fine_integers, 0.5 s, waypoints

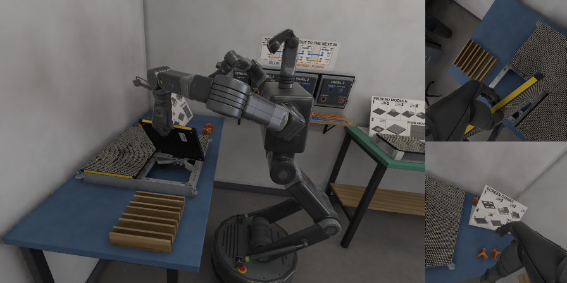R 363 -304 327, -1 0 -100, 87 -50 -1, 94, tips 14 -7 124, 24 101 126, 6 102 126, -10 40 66, -22 39 59. L 490 184 285, -15 -69 -70, -16 -69 71, 10, tips 16 -33 125, 23 -59 125, 7 -58 125, -10 -43 56, -22 -42 51. Base. Camera 229 1005 651, 8 -89 -44, -99 -12 7
36343,-30388,32699,-27148,-15691,83,9378,1448,-737,12444,2407,10127,12570,595,10154,12565,-987,4030,6597,-2168,3930,5924,48977,18445,28458,23387,-2643,-1046,1041,1587,-3308,12452,2276,-5869,12524,673,-5828,12482,-1005,-4331,5571,-2179,-4158,5130,0,0,0

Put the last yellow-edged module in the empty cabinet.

36318,-30352,32719,-27163,-15698,83,9401,1452,-746,12445,2402,10130,12569,591,10169,12565,-988,4032,6611,-2129,3960,5905,48080,17882,27554,22225,-228,-134,0,1841,-6337,11093,2101,-4407,11937,549,-4408,11808,-1036,-4277,5581,-2107,-4069,5213,-3,7,1
